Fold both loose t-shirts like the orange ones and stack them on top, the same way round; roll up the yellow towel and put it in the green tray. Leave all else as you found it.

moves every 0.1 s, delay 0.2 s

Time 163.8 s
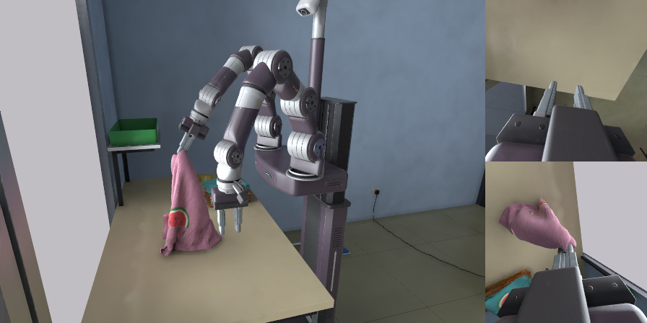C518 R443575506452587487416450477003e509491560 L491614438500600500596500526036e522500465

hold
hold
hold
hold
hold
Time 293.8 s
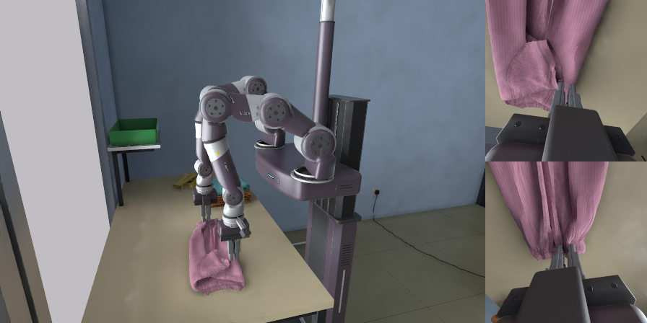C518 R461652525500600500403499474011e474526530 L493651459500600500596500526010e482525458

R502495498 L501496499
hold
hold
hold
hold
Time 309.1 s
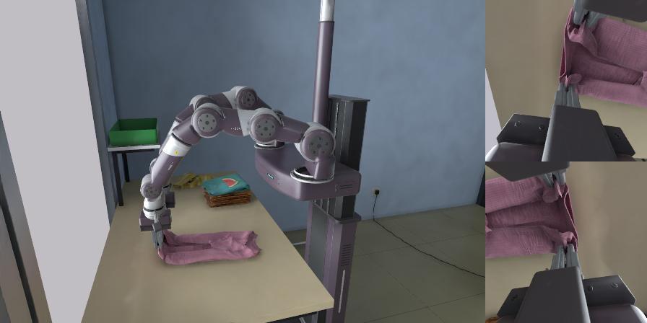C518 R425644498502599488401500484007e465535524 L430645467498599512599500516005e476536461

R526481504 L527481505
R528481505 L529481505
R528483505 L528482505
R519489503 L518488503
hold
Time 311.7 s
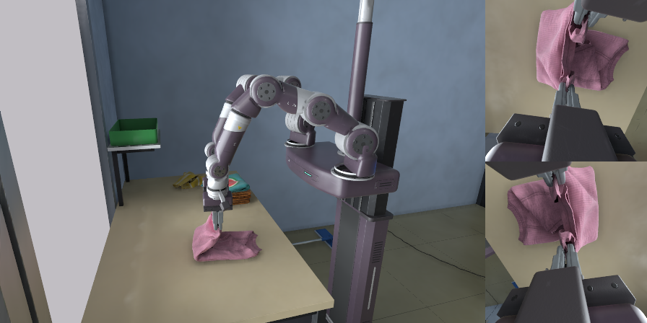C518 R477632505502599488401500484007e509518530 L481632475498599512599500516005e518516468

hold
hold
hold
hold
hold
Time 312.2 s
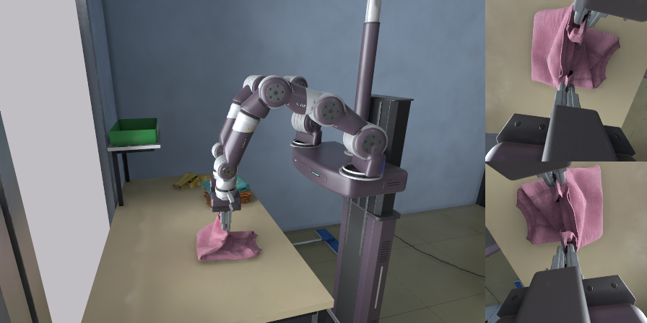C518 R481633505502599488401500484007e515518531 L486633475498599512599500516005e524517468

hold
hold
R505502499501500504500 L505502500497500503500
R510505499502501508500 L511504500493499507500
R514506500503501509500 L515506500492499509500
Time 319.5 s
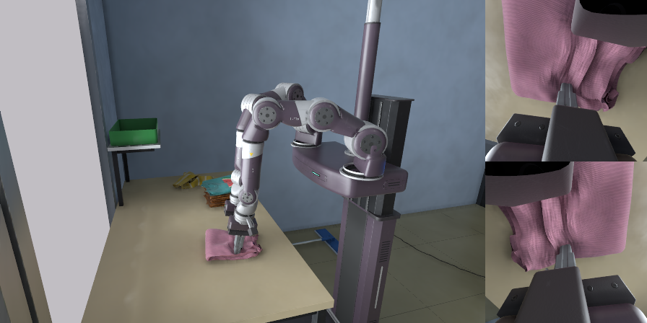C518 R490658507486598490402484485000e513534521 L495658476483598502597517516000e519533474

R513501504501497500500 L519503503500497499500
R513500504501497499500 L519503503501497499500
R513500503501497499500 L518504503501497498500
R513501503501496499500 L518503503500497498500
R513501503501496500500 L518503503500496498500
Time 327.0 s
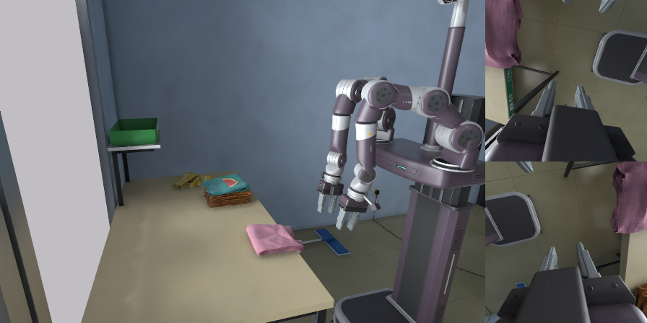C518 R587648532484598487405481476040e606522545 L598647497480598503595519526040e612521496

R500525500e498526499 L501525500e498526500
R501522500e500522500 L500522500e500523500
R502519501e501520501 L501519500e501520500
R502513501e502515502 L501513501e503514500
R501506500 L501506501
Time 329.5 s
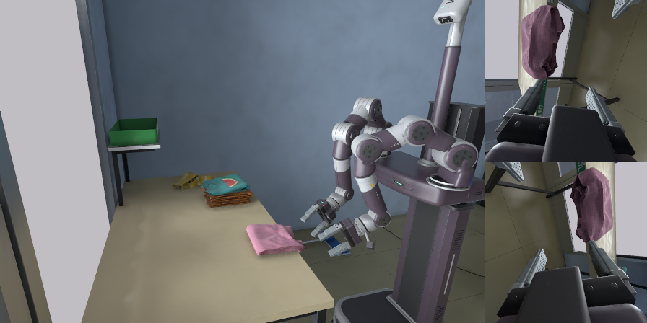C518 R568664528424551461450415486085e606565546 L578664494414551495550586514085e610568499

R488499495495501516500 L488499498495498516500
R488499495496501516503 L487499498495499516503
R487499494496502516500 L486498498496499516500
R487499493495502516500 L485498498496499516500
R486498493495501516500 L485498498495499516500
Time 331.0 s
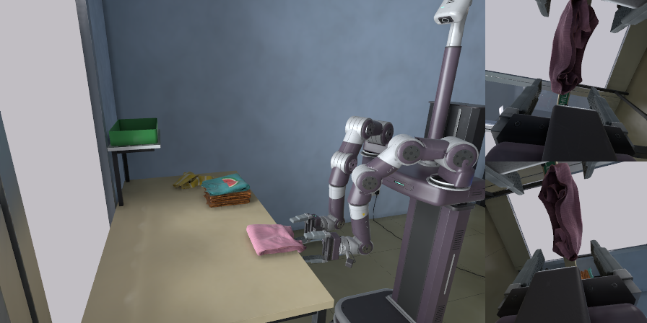C518 R548664520408499461501400500092e608596546 L557664490401499488499600500092e613596498

R493495497 L492496499
R497490499500500501500 L497489499499500501500
R500484500499500502500 L500484500499500502500
R501483501 L501483500
R503485501 L503485501
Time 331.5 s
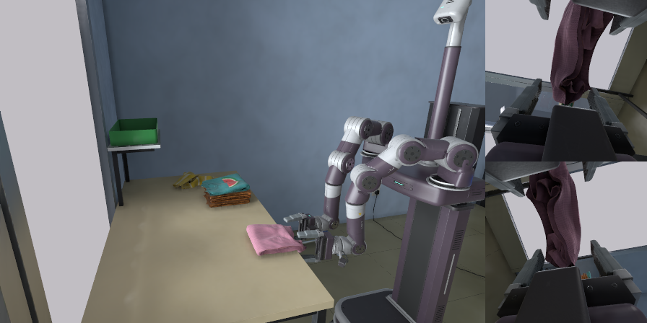C518 R543661518408497461503400500092e605595547 L551660489401497488497600499092e611595496

R504488501 L504488501
R504489501 L504489501
R504491501 L504491501
R503493500500500500490 L503493501500500500490
R501494500 L501495501
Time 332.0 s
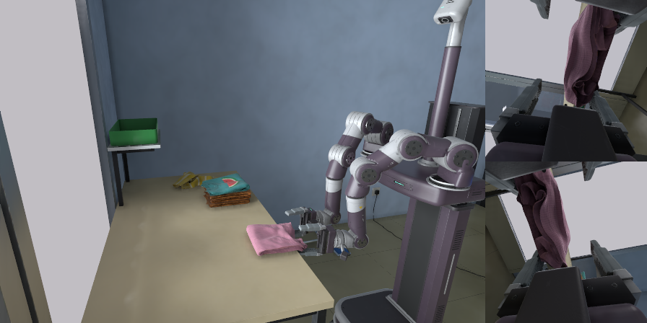C518 R544654519408497461503400501092e605588546 L552654489401497488497600499092e610588497

R499497500500500500490 L499497500500500500488
R497498499500500499500 L497498499501500499500
R495498498 L495498499
R497498499 L497498499
hold
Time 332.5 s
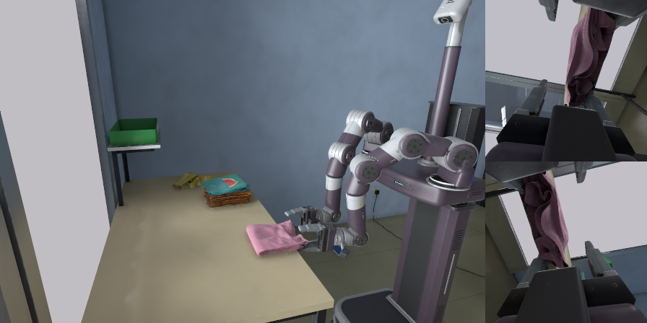C518 R544652519408498461502400501072e605586546 L552652489401498488498600500072e609586497

hold
hold
hold
hold
R501501500501500500488 L501501500500500500488
R500503500501500500476 L500503500500500500476
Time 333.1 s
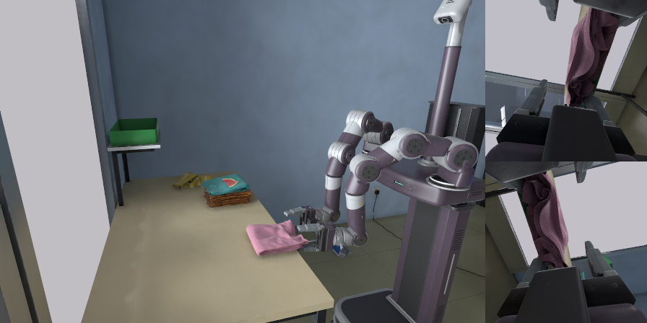C518 R543652518408498461502400501072e604585546 L551652489401498488498600500072e609585496

R500503500 L500504500
R501503500500500499488 L500503500500500499488
R501504501 L501503500
R501504501500500500490 L501503500500500500490
R501504500500500500490 L501504500500500500488
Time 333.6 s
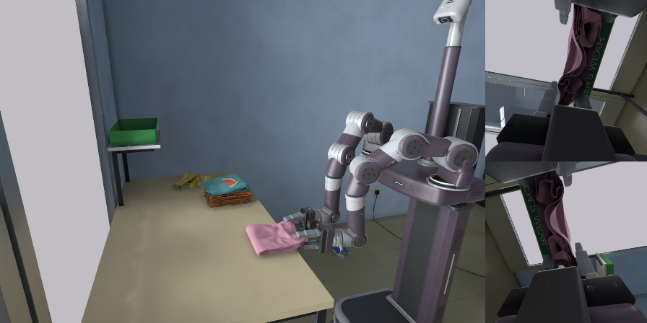C518 R543654518408499461501400500036e604587546 L551654489401499488499600500036e609587496

R501503500500500500490 L501503500500500500490
R501503500500500499490 L500503501500500500490
R500504500500500499492 L500503501500500500492
R500504500500500500492 L501504500500500499493
R500503500500500500493 L501504500
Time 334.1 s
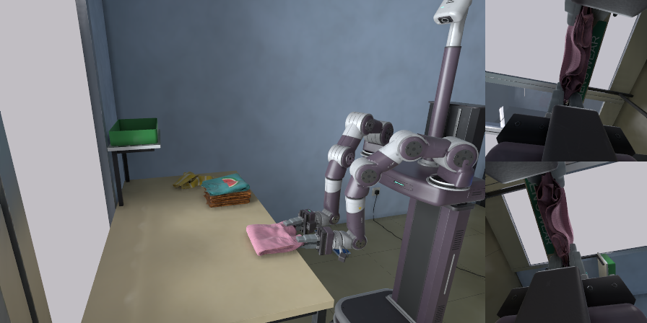C518 R543656518408500461500400500016e604589546 L550657489401499488499600500008e610589496

R501501500500500500495
R501500500500500500495
R501499500500500500495 L501499500
hold
hold
hold
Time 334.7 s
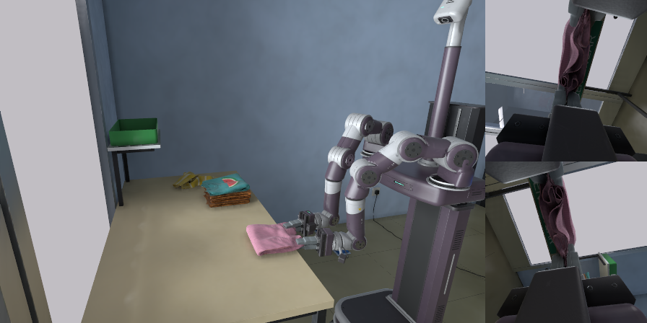C518 R542658518408500461500400500009e605590546 L551658489401500488500600500007e610590496

R501493500502500495500 L500493500502500495500
R501486500503499489500 L500486500503501489500
R501483500504499486500 L500483500504501487500
R500483500504499486500 L500483500504501487500
R500483500504499486500 L500482499504501486500
R500483500504499487500 L500482499504502486500
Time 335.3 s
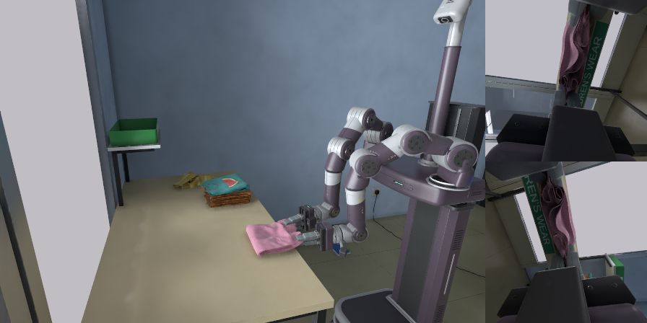C518 R543653518410516460484401496009e603573546 L551653489402516489515599505007e608573495

R501482500504499486500 L500482500504502487500
R501481500504499486500 L500482500504501487500
R500480500504499486500 L499480500504500486500
R499479500504500486500 L499479500504500486500
R499478500504500486500 L499478500504500486500
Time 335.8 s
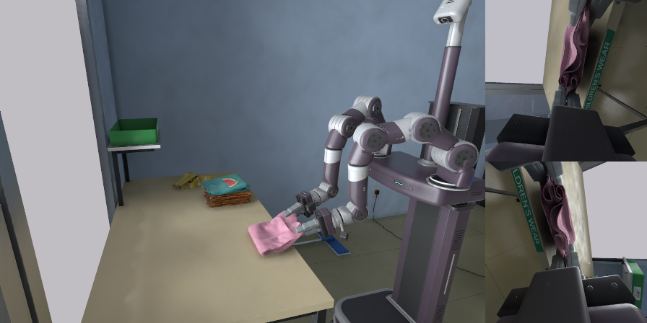C518 R542644518416538460463408490009e603555548 L550645489408538493537592510007e609555493

R499477499504500486500 L498477500504500486500
R499477500505500486500 L498476500504500486500
R499477500505500486500 L499477500504500486500
R500478500504500486500 L499478500503500486500
R501479501504501486500 L500479500503500486500
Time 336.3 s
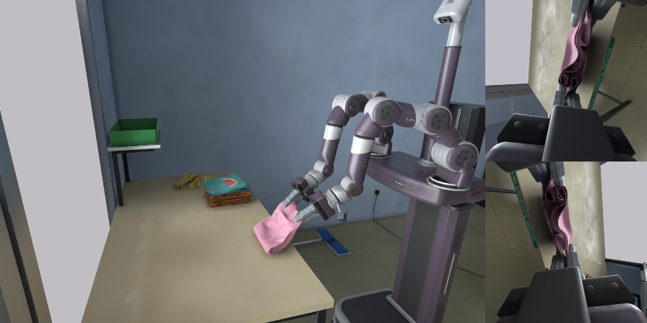C518 R541632518430562464439422483009e607531553 L550632489422562497561578517007e617529490

R503481502505501487500 L502480500503499487500
R504481502506501488500 L504481500502499487500
R506481502506501488500 L506482501501499487500
R508482502506501488500e501482500 L507482503502499488500e506492501
R509485502505501489500 L508484505502499489500
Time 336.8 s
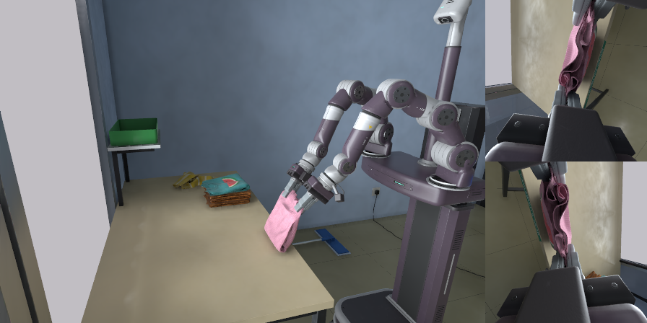C518 R542623518445578470424438479009e611522555 L550623488438578499576561520007e623519489

R509488502504501490500 L508487502501499490500
R510489502504501491500 L509489502500499490500
R511488502505501490500 L511488503501499489500
R514488503505501489500 L514488505502499489500
R519489505505501489500 L519489507502499489500
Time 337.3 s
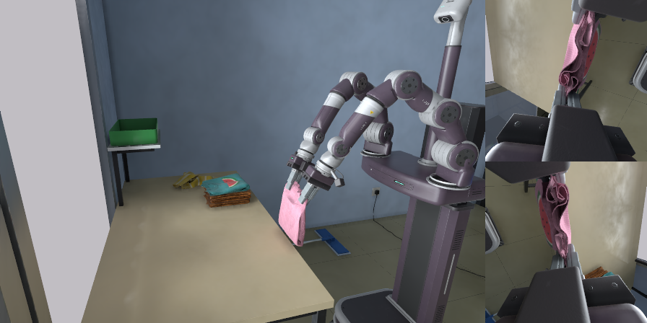C518 R547615519460589477414455476009e613515556 L554615490455589499587544523007e627513490

R525489507504501489500 L524490508502500489500
R532490509504500489500 L531490510503500489500
R537490511504500488500 L536490511503500489500
R540492512504500488500 L540492512503500489500
R541493512503500488500 L541494512503500488500
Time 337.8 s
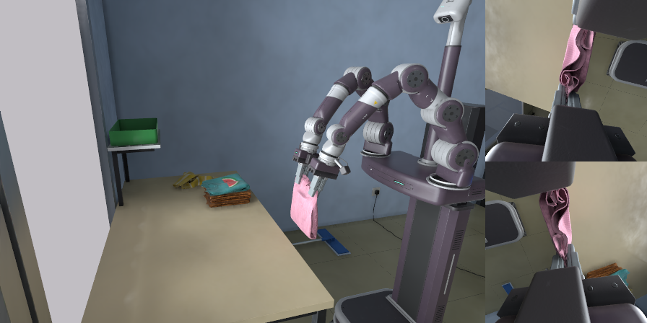C518 R558610522478596485407474475009e617509558 L566610493473596502593525525007e633507491

R541495511503500488500 L540496512503500488500
R538497511504500489500 L538497511503500490500
R534498510503500492500 L535498510503500492500
R533498509501500493500 L532498510502500494500
R532499509501500494500 L531498510502500494500
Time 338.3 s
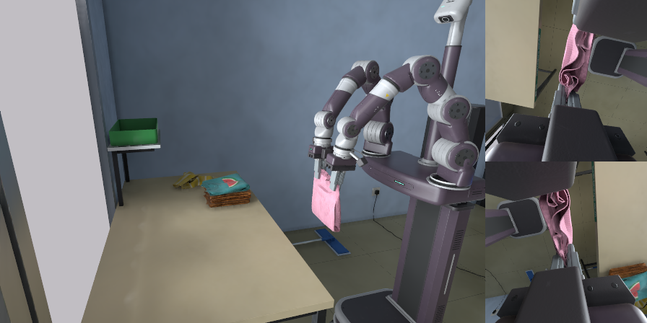C518 R579606528497599490404495474009e625504561 L587607498493599507596505527007e641502492

R531499509501500494500 L531499509502501494500
R530499509501500494500 L530500509502501495500
R530499509501500494500 L529499509502500495500
R530499509502500494500 L529499508503500495500
R530499509502500494500 L529499508503500495500
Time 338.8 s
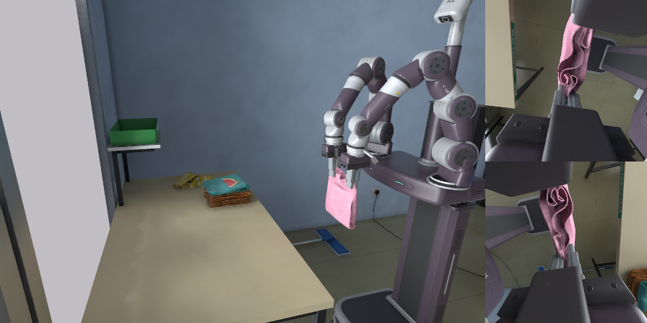C518 R597606533508599492404506474009e634500565 L605606503503599511596494526007e650498493

R528499508501500494500 L529499508502500495500
R523499506501500495500 L524499507501500495500
R513499504 L513500504501500497500
hold
hold
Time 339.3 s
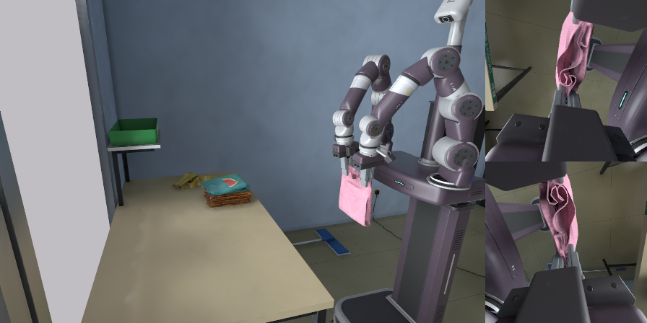C518 R610606536516598494404514474009e638498568 L618606507511598514596486526007e655496493

hold
R501498500 L500497500
R501492500e499493500 L501491500e500493500
R501483500e499484500 L501484500e499484500
R501477500e500478500 L501478500e500479500
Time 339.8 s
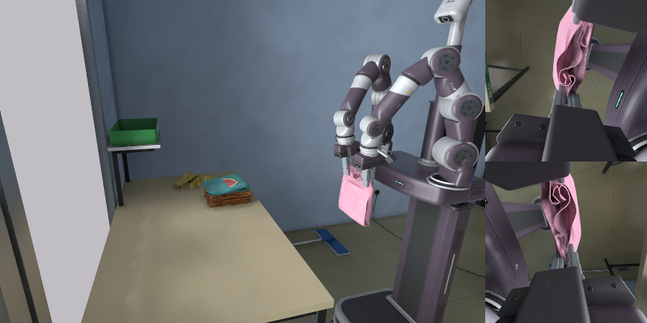C518 R611606536517598494405515474009e639498568 L619605507512598514595485526007e656496493

R501475500500500499500e501478501 L501475501e502478500
R501475500e501479501 L501475501e502478500
R500480500e499480499 L501480500e499480500
R501488501e496484497 L501488500e495485500
hold
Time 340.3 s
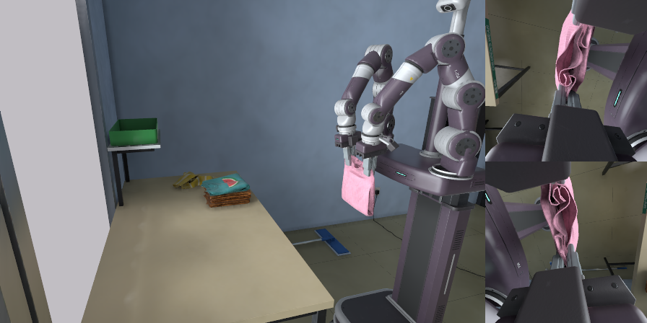C518 R611594536518598494405516474009e639488568 L619594507512598514595485526007e657485493

hold
hold
hold
R501499500 L501499500
hold
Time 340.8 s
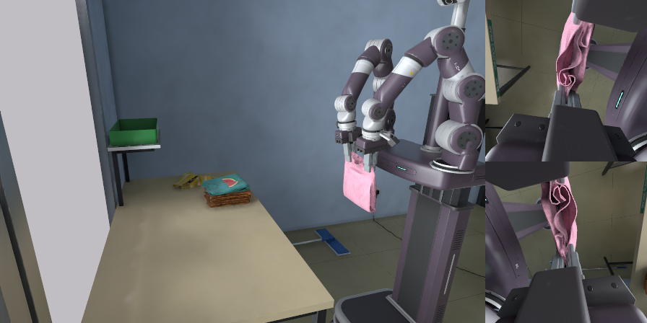C518 R611591537518598494405516474009e638484568 L619591507512598514595485526007e655482493

hold
hold
hold
hold
hold
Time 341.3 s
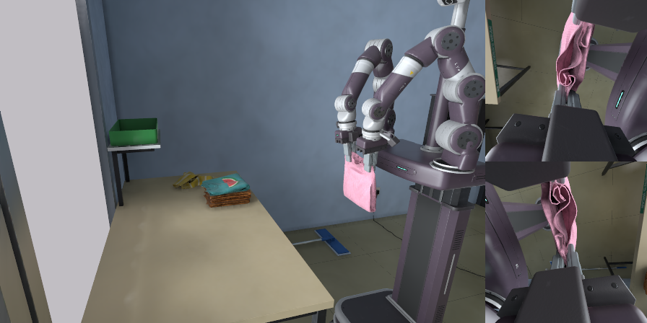C518 R611591536518598494405516474009e638484568 L619591507512598514595485526007e655482493

hold
hold
hold
hold
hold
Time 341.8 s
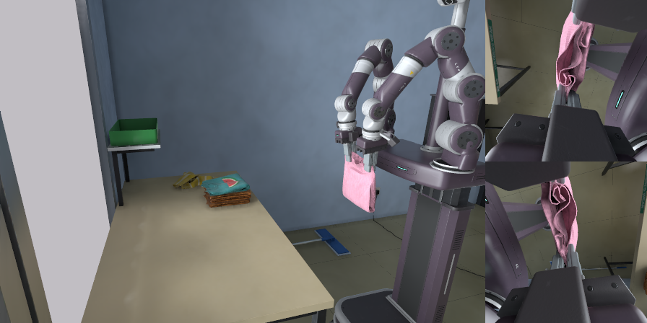C518 R611591536518598494405516474009e638484568 L619591507512598514595485526007e655482493

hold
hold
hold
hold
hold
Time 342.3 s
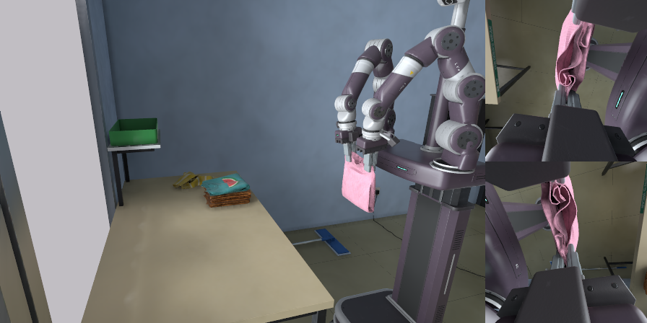C518 R611591536518598494405516474009e638484568 L619591507512598514595485526007e655482493

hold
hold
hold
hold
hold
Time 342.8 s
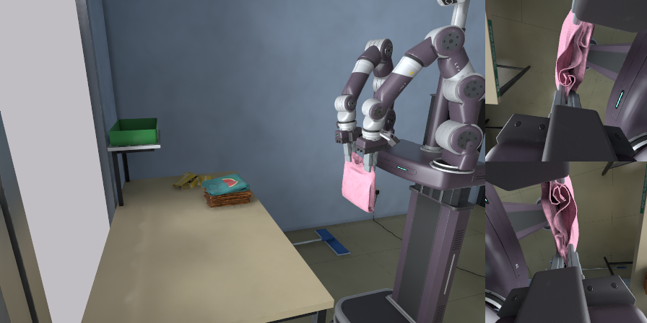C518 R611591536518598494405516474009e638484568 L619591507512598514595485526007e655482493

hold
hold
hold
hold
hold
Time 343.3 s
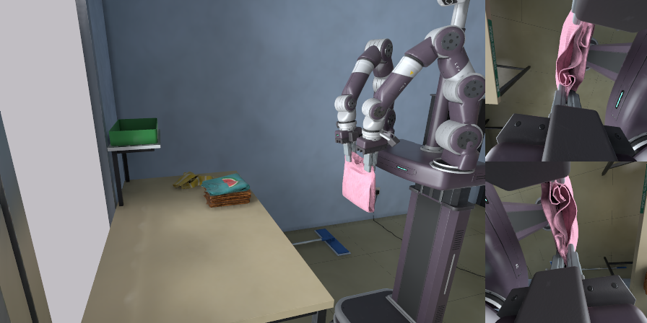C518 R611591536518598494405516474009e638484568 L619591507512598514595485526007e655482493

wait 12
B502497500
B506492501
B510486501
B515481502
B520475502
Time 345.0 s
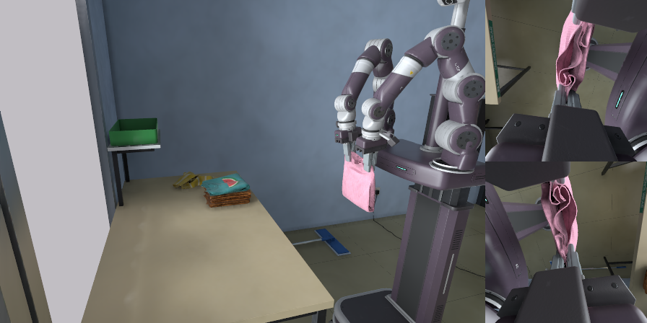C518 R610591537518598494405516474009e637484569 L618591508512598514595485526007e654482494

B524469503
B527464503
B531459503
B534455504
B537452505
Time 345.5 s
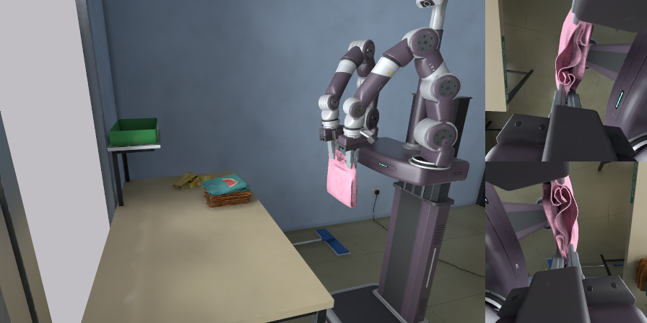C518 R595591548518598494405516474009e622484579 L603591518512598515595485527007e640482505

B540449505
B541446504
B542444504
B543444505
B544443505
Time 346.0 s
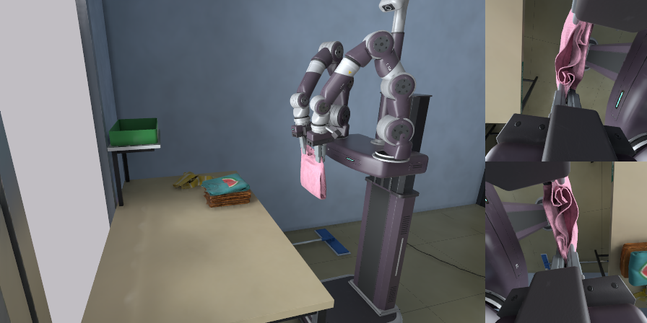C518 R565591569518598495405516472009e588484603 L574591540512598515595485528007e608482529

B544443505
B543444505
B542445505
B541447505
B539450504
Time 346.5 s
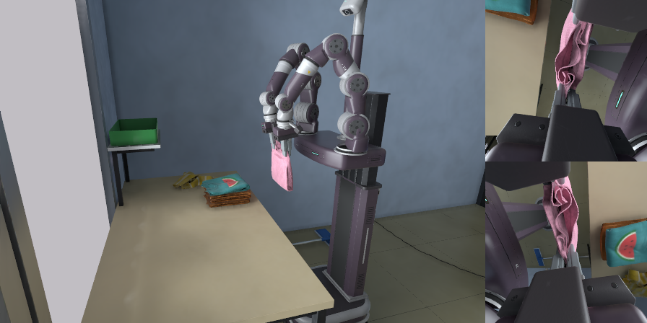C518 R537591588518598495406516470009e563484621 L546591559511598515594485530007e583482547

B536453504
B532458504
B529462503
B526467503
B522472503
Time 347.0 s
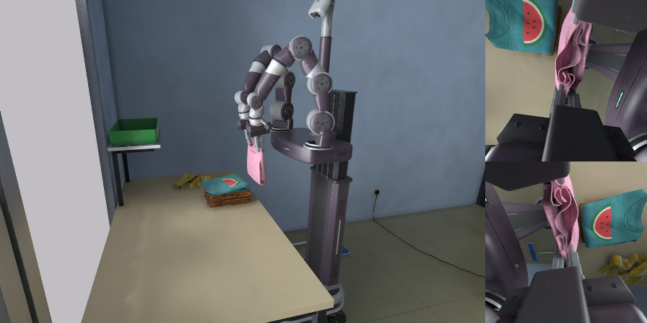C518 R509591606519598495406516469009e535484639 L519591578511598515594484532007e557482565

B517477502
B513483501
B509489501
B504495501
hold
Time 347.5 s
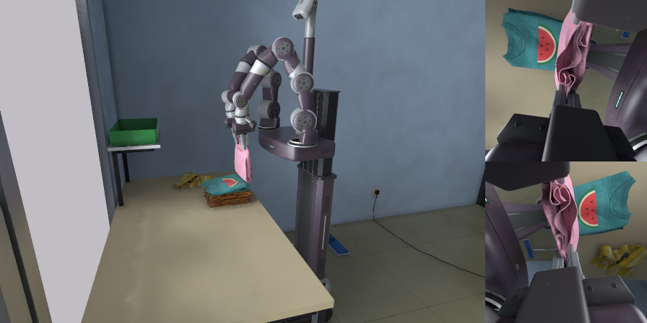C518 R494591616519598495407516468009e519484649 L504591588511598515593484532007e541481576

hold
hold
hold
hold
hold
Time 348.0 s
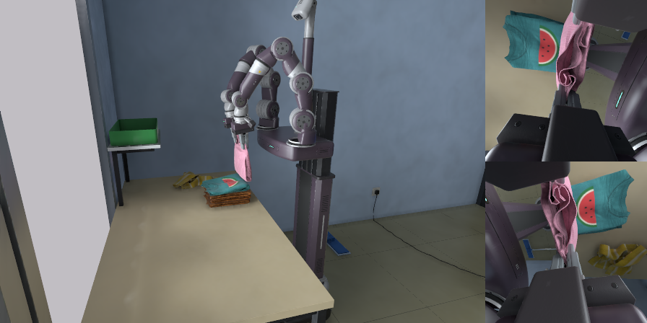C518 R494591616518598495407516468009e518484649 L504591587511598515593485532007e541482576

hold
hold
hold
hold
hold
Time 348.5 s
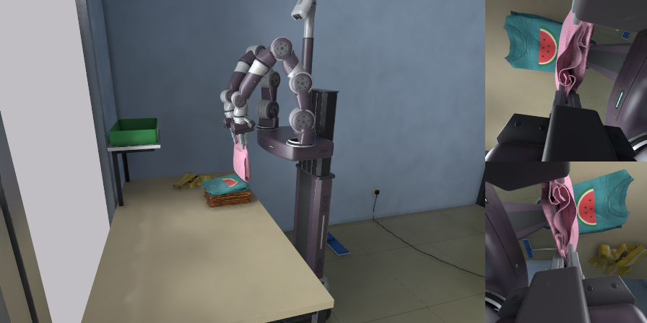C518 R493591616518598495407516468009e518484649 L503591587511598515593485532007e541482576

hold
hold
hold
hold
hold
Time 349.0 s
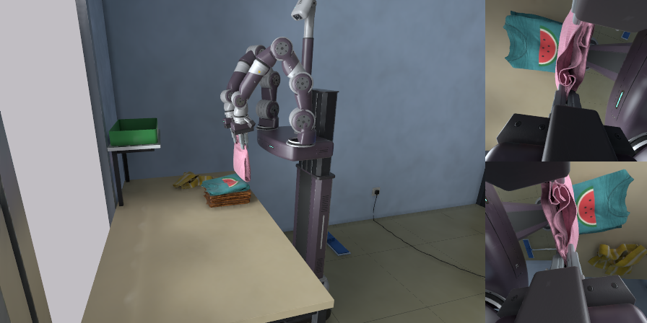C518 R493591616518598495407516468009e518484649 L503591587511598515593485532007e541482576

hold
R502504501501500498500 L502504501501500498500
R504509502502500496500 L503509501501501496500
R503511502502501495500 L502511501502501495500
R503510502501501494500 L501510501502500494500
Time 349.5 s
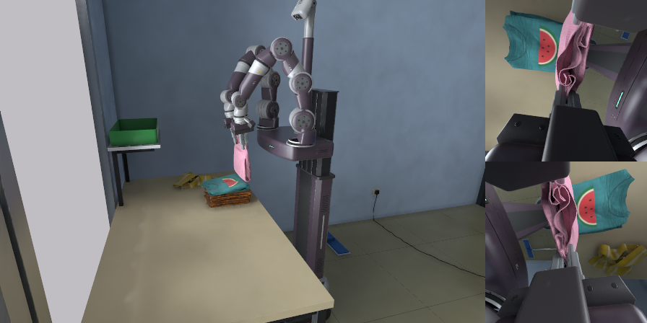C518 R494592616519598496407517468009e518484648 L504592588512598516593483532007e540482576

R503510501501501495500 L502510501502500494500
R503510501502501495500 L502510501501501495500
R502510501 L502510500501501497500
R501510501501500498500 L501510500501500498500
R501510500 L501510500
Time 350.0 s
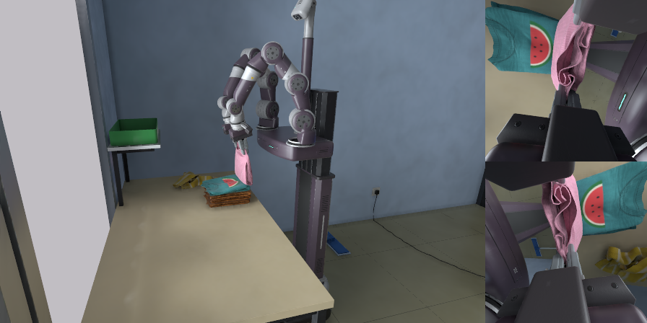C518 R495598617529596499409527470009e511488644 L504598588523596518591473530007e531486576

R500510500500500498500 L501511500500500499500
R500510500 L500510500500500499500
R499509500500500499500 L498509500501500499500
R497508499501500498500 L497508499501500498500
R495507498501500497500 L496508498501500497500
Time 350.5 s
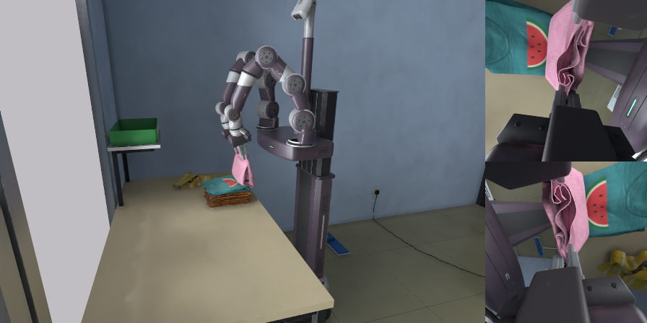C518 R494604617532595499409530470009e506492641 L504604588526595519590470530007e525490576

R492507497501500497500 L491507497
R489507497501500497500 L489506496501500498500
R487506496501500498500 L488506495501500497500
R486506495501500498500 L486506495501500497500
R486506495501500498500 L486507495
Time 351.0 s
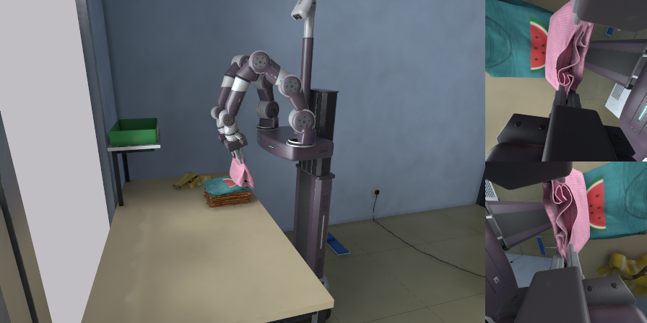C518 R490608615537593501411535471009e500496637 L500608587530593521589465529007e518495574

R487507495501500497500 L487508495500500498500
R489508496 L489508496
R489509496 L489508497500500499500
R490509496500500500500 L489509496
R489510496 L489510496
